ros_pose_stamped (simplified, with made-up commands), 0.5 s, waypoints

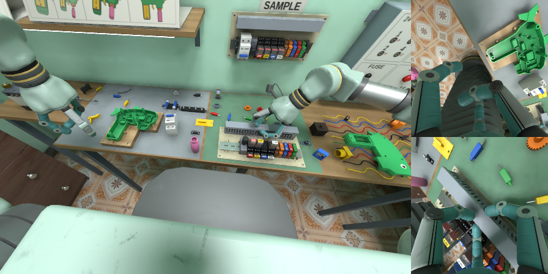R 465 -148 45, -4 50 -86, 14 -85 -50, 25, tips 0 -17 129, 21 7 132, -22 6 132. L 324 401 147, 0 0 -100, 100 0 0, 60, tips 0 -28 106, 38 -22 147, -37 -22 146. Base. Head 7 55. Camera 97 10 475, 57 7 -82, 12 -99 0
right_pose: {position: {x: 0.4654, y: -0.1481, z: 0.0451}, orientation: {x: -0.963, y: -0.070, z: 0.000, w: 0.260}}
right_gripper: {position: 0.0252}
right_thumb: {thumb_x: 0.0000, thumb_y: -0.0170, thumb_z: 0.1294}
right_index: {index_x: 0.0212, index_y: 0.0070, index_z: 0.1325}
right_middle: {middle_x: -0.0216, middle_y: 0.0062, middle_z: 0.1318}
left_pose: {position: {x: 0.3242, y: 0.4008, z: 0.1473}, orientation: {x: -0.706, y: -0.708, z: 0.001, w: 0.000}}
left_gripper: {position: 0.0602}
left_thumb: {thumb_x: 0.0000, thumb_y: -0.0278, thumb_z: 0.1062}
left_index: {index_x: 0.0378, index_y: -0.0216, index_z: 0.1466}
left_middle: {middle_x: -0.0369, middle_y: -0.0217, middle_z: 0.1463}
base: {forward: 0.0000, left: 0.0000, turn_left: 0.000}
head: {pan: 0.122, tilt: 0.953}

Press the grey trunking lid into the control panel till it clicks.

right_pose: {position: {x: 0.4647, y: -0.1482, z: 0.0364}, orientation: {x: -0.963, y: -0.069, z: 0.005, w: 0.260}}
right_gripper: {position: 0.0104}
right_thumb: {thumb_x: 0.0000, thumb_y: -0.0171, thumb_z: 0.1288}
right_index: {index_x: 0.0094, index_y: 0.0058, index_z: 0.1265}
right_middle: {middle_x: -0.0098, middle_y: 0.0054, middle_z: 0.1265}
left_pose: {position: {x: 0.3241, y: 0.4010, z: 0.1473}, orientation: {x: -0.706, y: -0.708, z: 0.001, w: 0.001}}
left_gripper: {position: 0.0603}
left_thumb: {thumb_x: 0.0000, thumb_y: -0.0279, thumb_z: 0.1057}
left_index: {index_x: 0.0379, index_y: -0.0217, index_z: 0.1466}
left_middle: {middle_x: -0.0370, middle_y: -0.0218, middle_z: 0.1462}
base: {forward: 0.0000, left: -0.0001, turn_left: 0.000}
